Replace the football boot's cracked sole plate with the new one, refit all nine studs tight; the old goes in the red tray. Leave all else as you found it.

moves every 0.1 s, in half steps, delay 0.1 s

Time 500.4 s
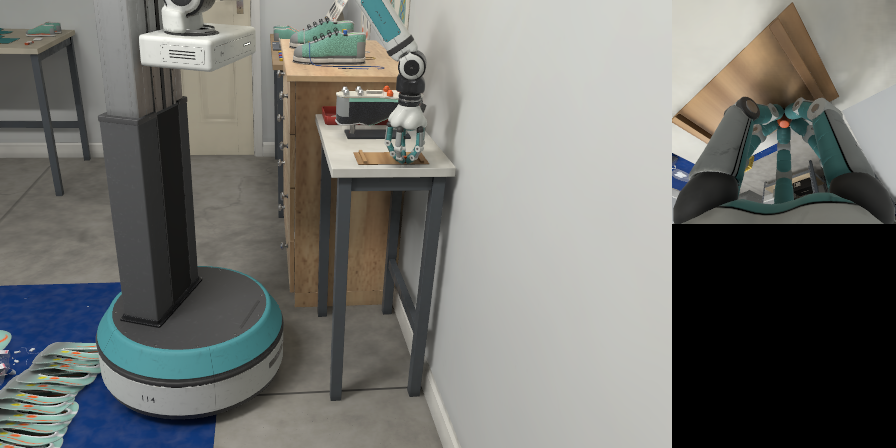C525 R551630640500600500511500401014t500485645i515495645m510512645r491512645l486495645e481492651

R498494498
R496488498
R496482500
R498468500
R498454504
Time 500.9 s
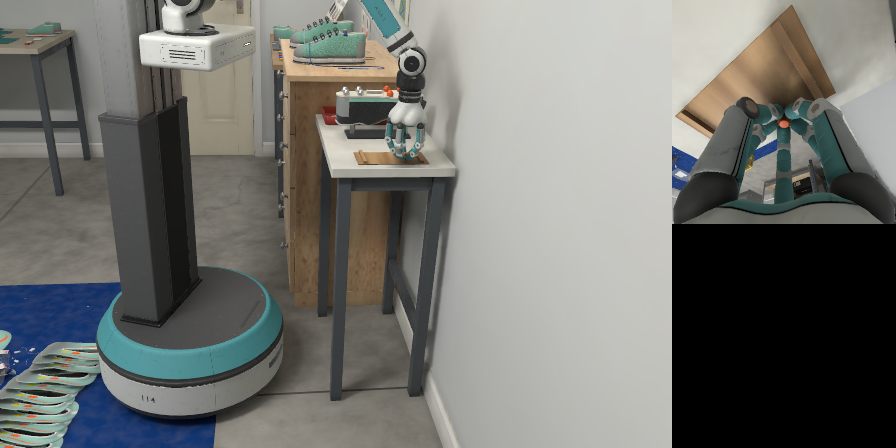C525 R551627640500600500511500401014t500485645i515495645m510512645r491512645l486495645e481490651

R499442516500498500500
R504434530500496500500
R508432551500496500500i487502493m491492494r508490493l512506493
R513432571502494500500
R516430583502494500500
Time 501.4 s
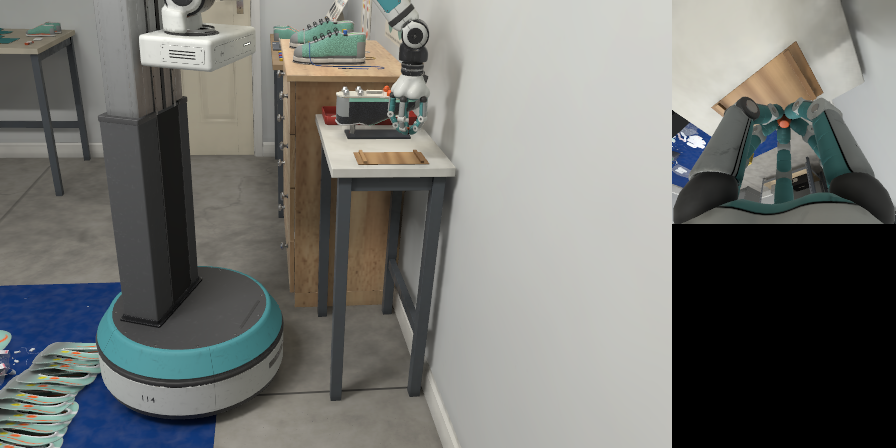C525 R553610650500600500514500401014t500485645i515495645m510512645r491512645l486495645e475480655

R516428587500494500500
R516430591500492500500
R515436595500492500500
R517456601502492500500
R519474606502492500500
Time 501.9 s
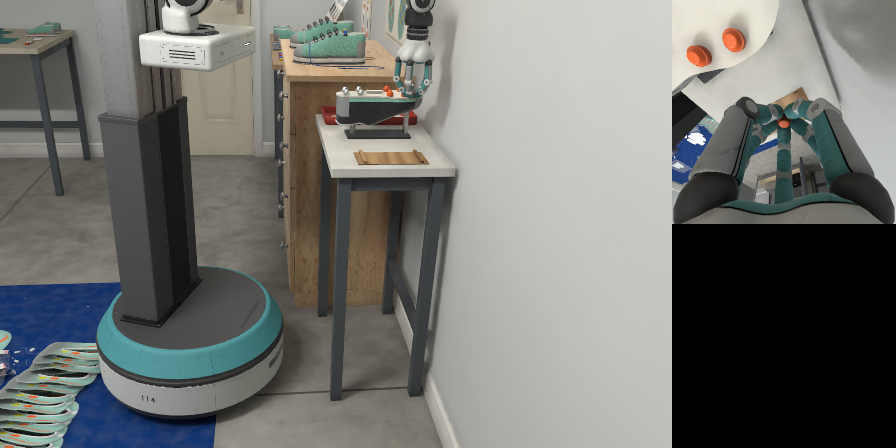C525 R558591675501600499521499402014t500485645i515495645m510513645r492512645l485496645e470472667

R519490600500494500500i488503493l513504493
R516498591500494500500
R513502575
R510506557502496500500
R503516536
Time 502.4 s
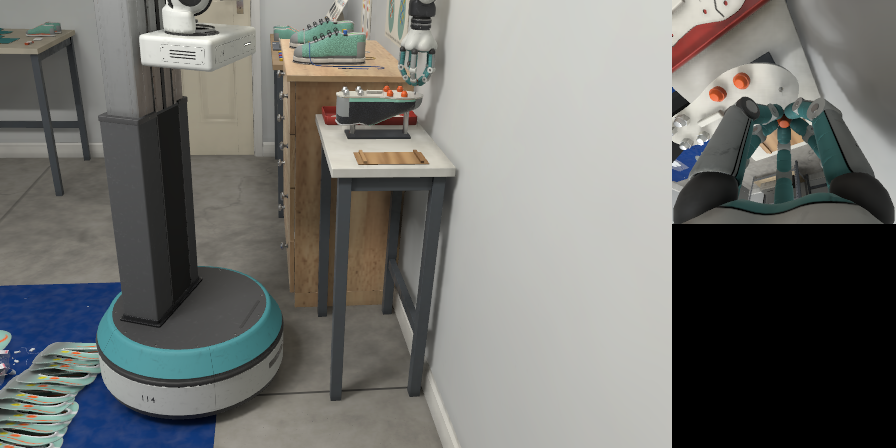C525 R563589700500600499526499403014t500485645i515495645m509513645r492512645l486495646e473477679

R500526522
R499526510
R498518502
R496508498
hold
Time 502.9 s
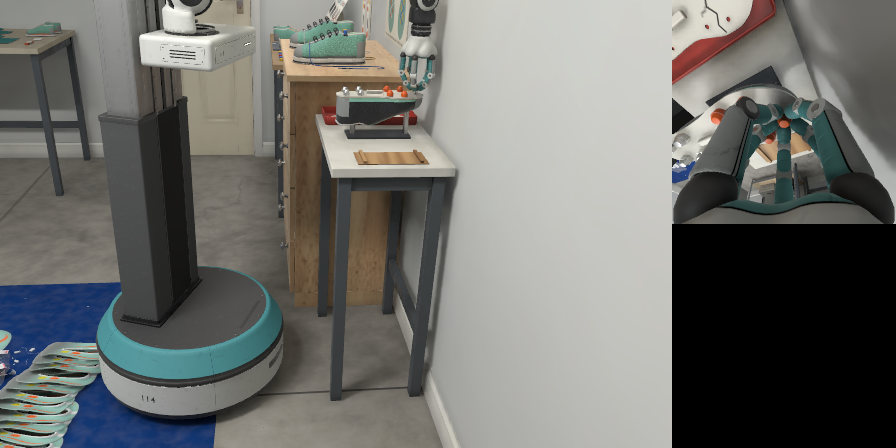C525 R564595705500600500527500404014t500485645i515495645m509513645r492512645l486495646e475481682

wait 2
R496502498
R496504498
R496506498
R496506498
R496506498
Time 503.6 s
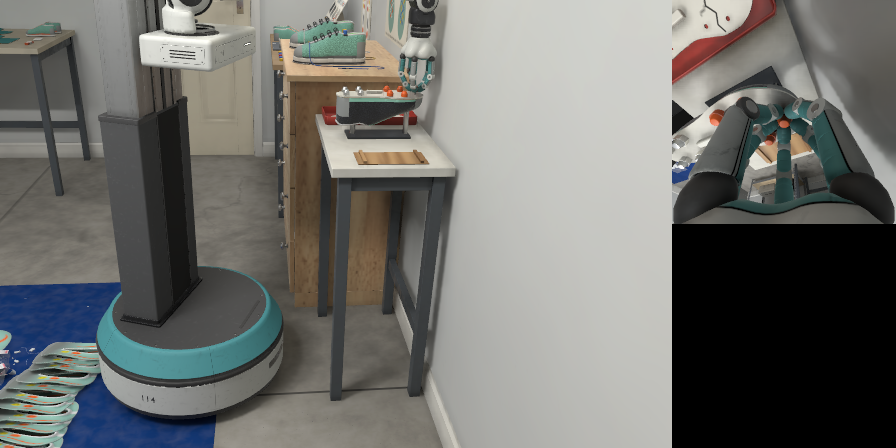C525 R564595705500600500527500404014t500485645i515495645m509513645r492512645l486495646e475482682

R496506498
hold
hold
hold
R498502498t500514491i479506486m486484487r512482486l522508484
R498506498l521508485
